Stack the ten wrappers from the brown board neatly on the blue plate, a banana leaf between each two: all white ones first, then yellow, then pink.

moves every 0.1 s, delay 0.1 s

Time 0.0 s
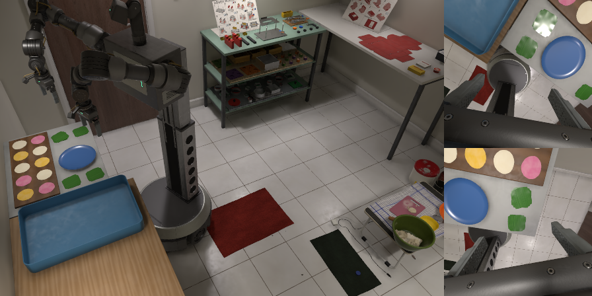C543 R271779649500600500424500564110e272677701 L349775575500600500424500565110e386668541

hold
R500503500 L500503500
R500509500e500509500 L500509500e500509500
R500516500e501517501 L500516500e501517500
R500519500e501520501 L500519500e501519500
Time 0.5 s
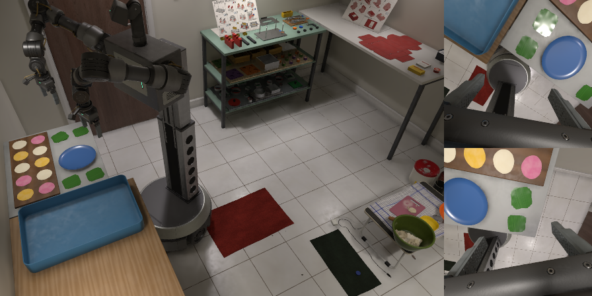C543 R271782649500600500424500564110e271679700 L349777575500600500424500564110e386670541

R500515500e500516500 L500515500e501515500
R501508500 L501508500
hold
hold
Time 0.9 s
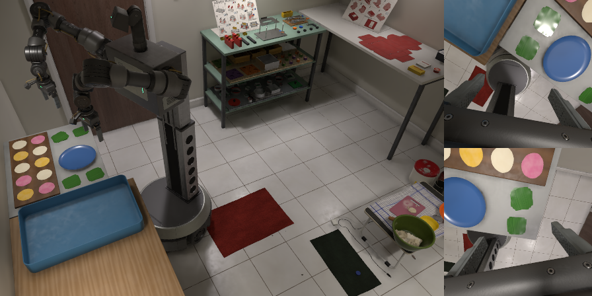C543 R271787649500600500424500564110e272685701 L348783575500600500424500564110e386676541

L500500500 B500500498
B500500491
R499500500 B500500480
B500500468
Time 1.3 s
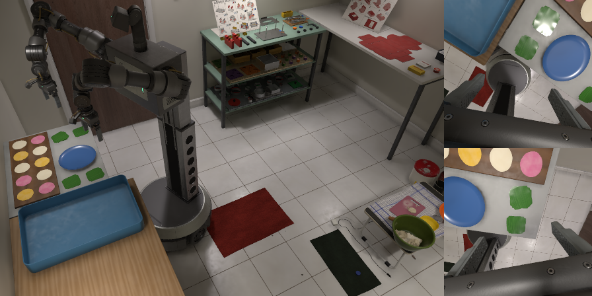C543 R271787651500600500425500566110e272685702 L347783576500600500425500566110e385676541

R500500503 B500500458
B500500449
B500500441
L500500501 B500500434
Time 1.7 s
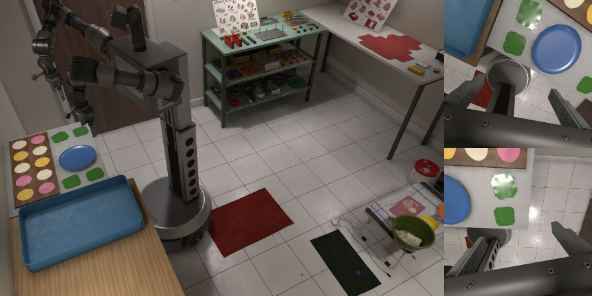C543 R274787671500600500434500575110e280685719 L339783586500600500434500575110e373676545

B500500428
R501500501 B500500425
B500500422
B500500420
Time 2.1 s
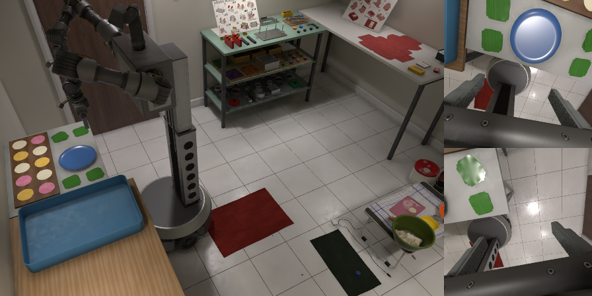C543 R283787701500600500452500588110e299685746 L328783605500600500452500588110e353676557

B500500422
B500500425
R500499499 B500500428
B500500433
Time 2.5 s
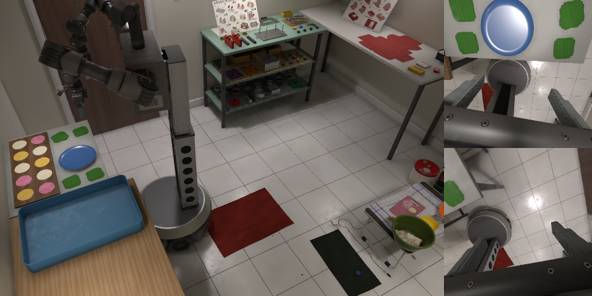C543 R302787734500600500477500597110e334686776 L321783629500600500477500597110e330676579

B500500442
B500500450
B500500459
R499499498 B500500469
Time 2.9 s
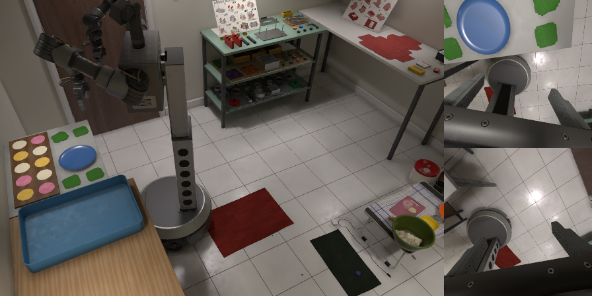C543 R316787750500600500491500600110e351685785 L320783643500600500491500600110e323676591

L500500498 B500500480
B500500491
R499500498 L499500498 B507500498
B518500500
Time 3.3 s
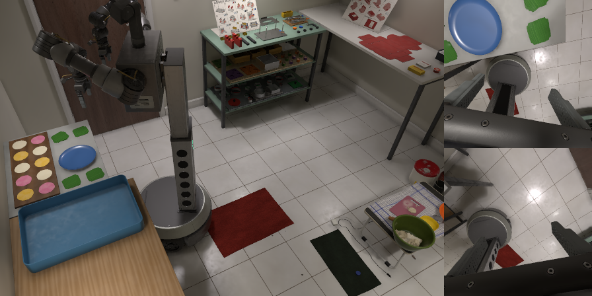C543 R322787754500600500496500600110e360685789 L320783648500600500496500600110e319676597

B525500500
R495502500 B521500500
hold
hold
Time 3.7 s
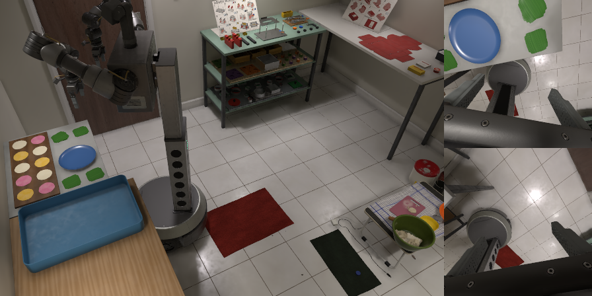C543 R311788754501600500496500600110e352685789 L309783647501600500496500600110e311676596

B500500500
B502500500
B503500500
B505500501
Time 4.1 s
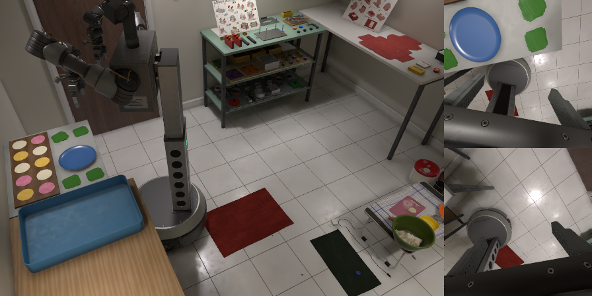C543 R314787754499600500496500600110e351685789 L312782647499600500496500600110e310676596

B506500501
B507500500
B506500500
B507500500
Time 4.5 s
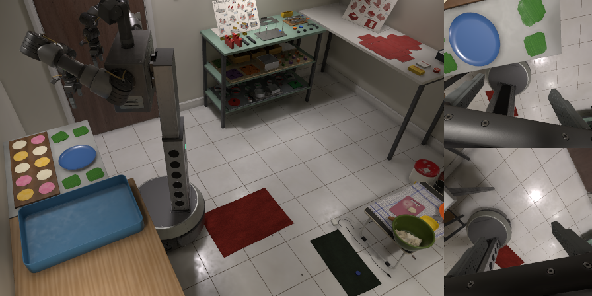C543 R309788754500600500496500600110e348685788 L307783647500600500496500600110e308676596

B508500500
B509500500
B509500500
B510500500
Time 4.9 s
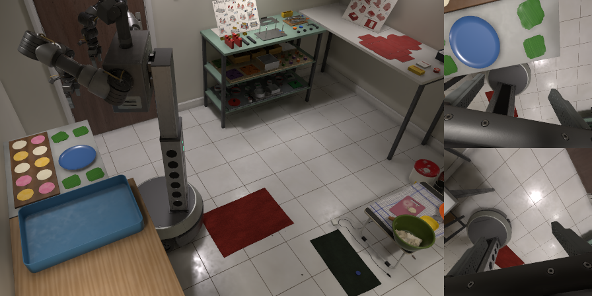C543 R306787753500600500496500600110e345685788 L304783647500600500496500600110e305676596

B510500500
B510500500
B511500500
B511500500
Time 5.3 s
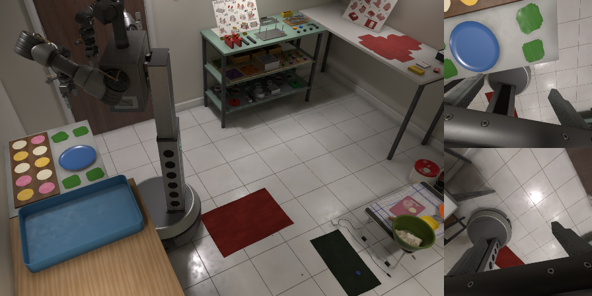C543 R301787753500600500496500600110e339685788 L299782646500600500496500600110e299676596

B511500500
B511500500
B511500499
B510500499
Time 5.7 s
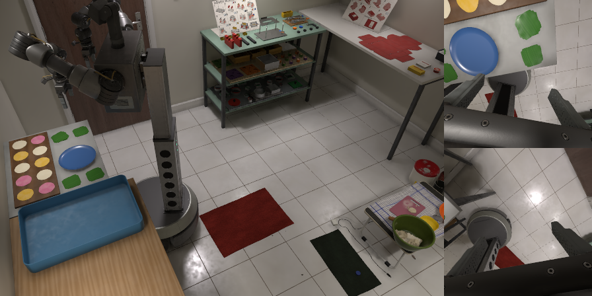C543 R297787753500600500496500600110e336685788 L295783646500600500496500600110e295676595

B510500500
B510500500
B509500500
B509500500
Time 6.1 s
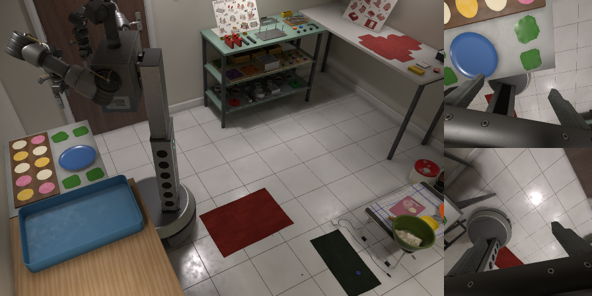C543 R293787753500600500496500600110e332685788 L290783646500600500496500600110e291676595

B508500500
B508500500
B507500500
B506500500
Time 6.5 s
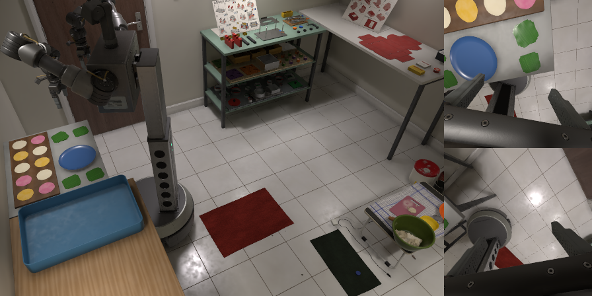C543 R289787753500600500496500600110e327685788 L287783646500600500496500600110e287676595

B505500500
B504500500
B504500500
hold
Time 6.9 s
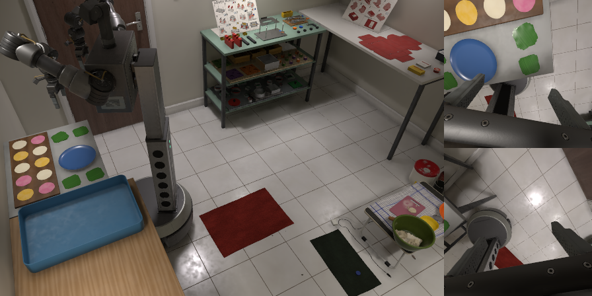C543 R287787753500600500496500600110e325685787 L285783646500600500496500600110e285676595

B502500500
hold
hold
hold
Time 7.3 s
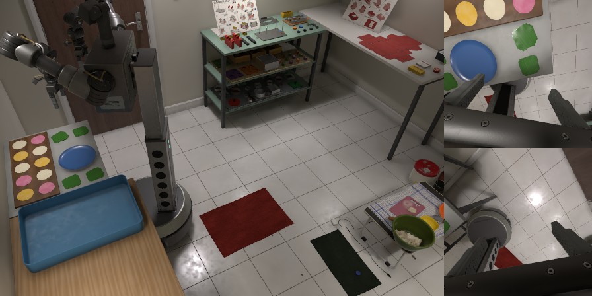C543 R286787753500600500496500600110e325685787 L284783646500600500496500600110e284676595

hold
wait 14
B500500502
B502500511
B504500527
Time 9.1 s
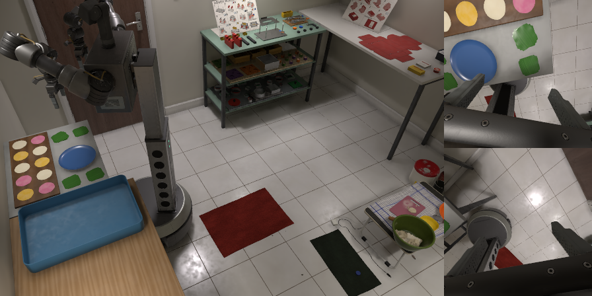C543 R286787752500600500495500600110e325685787 L284783646500600500495500600110e284676595

R498500498 L499500498 B506500544
B508500557
B510501565
R499499498 B510501568
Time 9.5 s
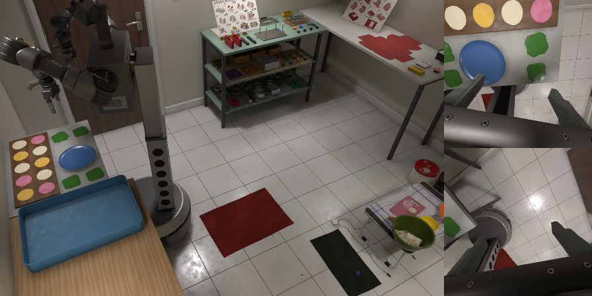C543 R265787734500600500479500598110e297685775 L281783629500600500479500598110e290676579

R500499499 L501500499 B510501566
B509501559
B507500549
B505500536
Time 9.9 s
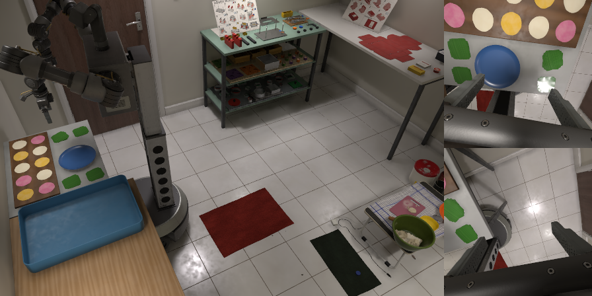C543 R246787711500600500462500592110e271685757 L282783610500600500462500592110e299676563

R502500502 B503500520
L500499502
R501500503 L500499503
hold
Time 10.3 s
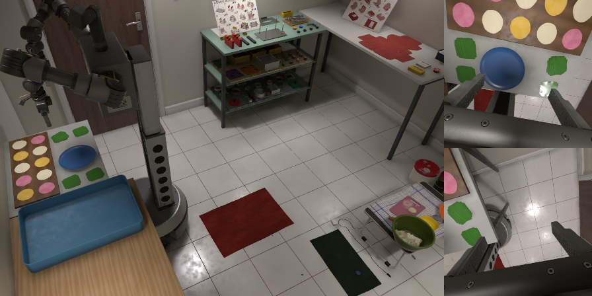C543 R244787706500600500458500591110e266685753 L282783607500600500458500591110e301676560

hold
hold
hold
hold
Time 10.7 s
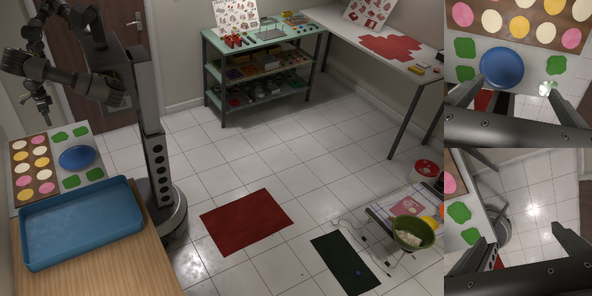C543 R244787707500600500458500591110e266685754 L282783607500600500458500591110e301676560

R501500502
R501500504499501500500
R500500505498503500500
R500501505498504500500e507504509
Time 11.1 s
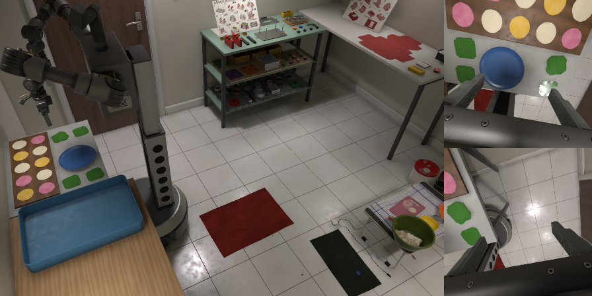C543 R244787708500600499459501591110e267686755 L282782607500600500459500591110e301676560

R501502506497505500500e509504511
R502503508497505500500e511507514
R503504508496506500500e513511517
R504505508495506500500e515515519
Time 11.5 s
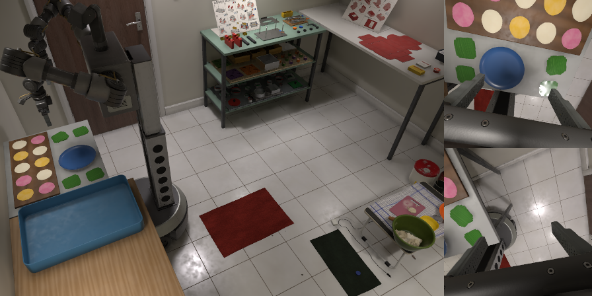C543 R245789711500600494467506594110e272690762 L282783607500600500458500591110e301676560

R504507506494506499500e515519520
R505510504493507499500e515522519
R506512500492507498500e515526519
R507514496491506498500e515530518
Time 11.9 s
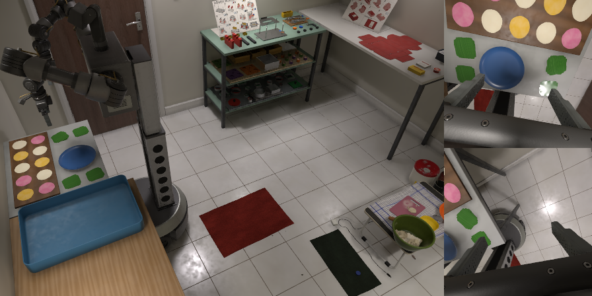C543 R247793713500599483477517596110e279699770 L282782607500600500459500591110e301676560

R508516491490505498500e513534515
R508517484489504497500e510537513
R508518477488503496500e506541509
R509519470487502496500e503545504
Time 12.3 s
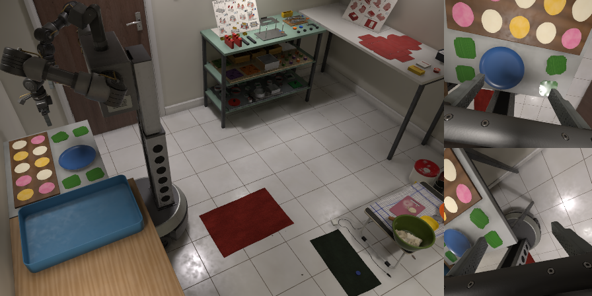C543 R249799708502595469483531594110e283710775 L282782607500600500458500591110e301676560

R508518463487500496500e500547499 Le500501500
R508516456486497496500e494548493
R508514445485495496500e487549486
R510510441486493497500e483545480
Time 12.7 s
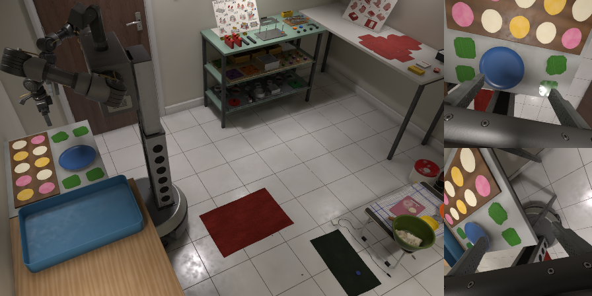C543 R253807691509587451484550585110e283730774 L282782608500600500459500591110e301676560

R510506438487491497500e478541474
R512502436488489498500e473536467
R513498437490487499500e470529463
R514497443493484501500e468520461
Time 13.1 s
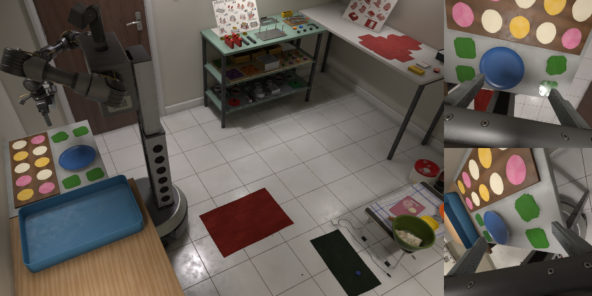C543 R257809665520576438475565572110e274748764 L282782607500600500458500591110e301676560

R514498452496483503500e468510461
R513497458498483504500e468502461
R513497462499482505500e468496459
R511497467500482507500e469490458
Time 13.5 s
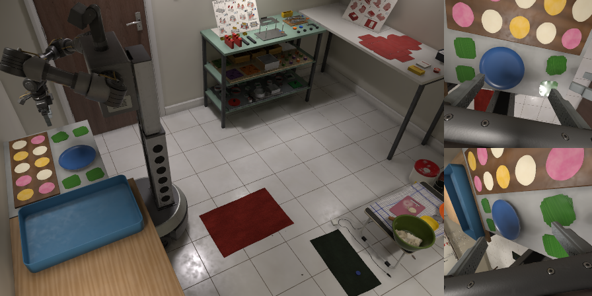C543 R264808642534574442453567558110e256753742 L282783607500600500458500591110e301676560

R509497471502482508500e469482457
R507497477504482509500e471477457
R504497482505482510500e475475458
R500498487506483511500e478469460
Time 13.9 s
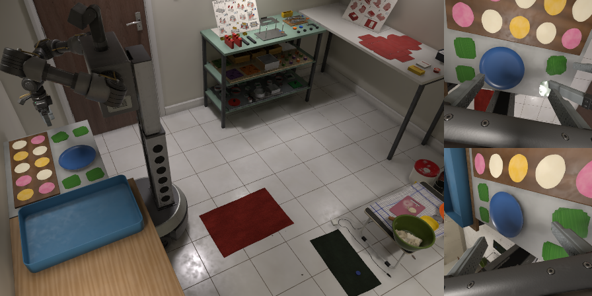C543 R266807632537581455431557545110e244744724 L282783607500600500458500591110e301676560

R496498491506484512500e481465461
R493497495507486512500e485464464
R490496499508487512500e489465468
R486496502508488512500e492463470
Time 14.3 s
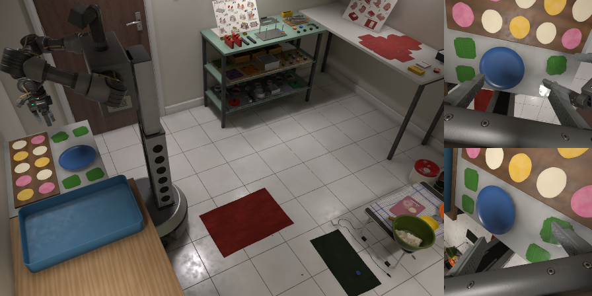C543 R263806630530591472414539533110e237729709 L282783607500600500458500591110e301676560

R483495503508490512500e494463472
R482494505508491512500e497463474
R482493507508492511500e499466478
R481492507507493510500e501469481
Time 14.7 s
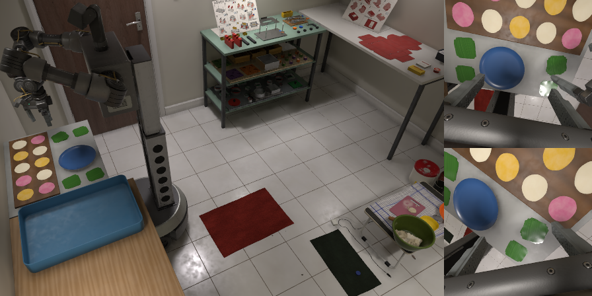C543 R257804631519597485405522524110e236718700 L282783607500600500458500591110e301677560

R481492507507494509500e502473483
R482492507506495509500e503476485
R485492507505496508500e504479487
R487493506505497506500e503483490
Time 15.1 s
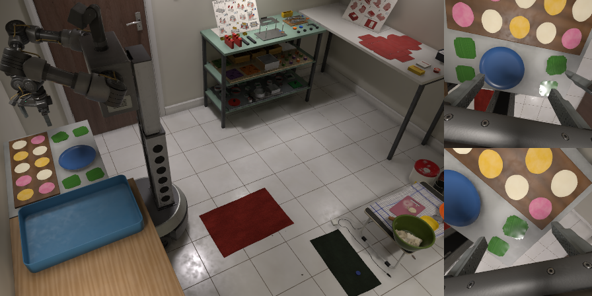C543 R249800634506600495402507517110e236706693 L282783607500600500458500591110e301676560

R490494505504498504500e503487492
R493495503502499503500e502491496
R496498502501500502500e501496498
Re501497498
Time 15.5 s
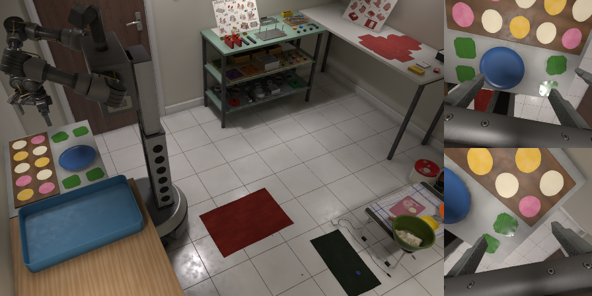C543 R245798636500600500401500515110e238700690 L282782607500600500459500591110e301676560

hold
hold
hold
R500502493500500500460 L506502496500479500460
R498504486500500500460 L512506492500458500460
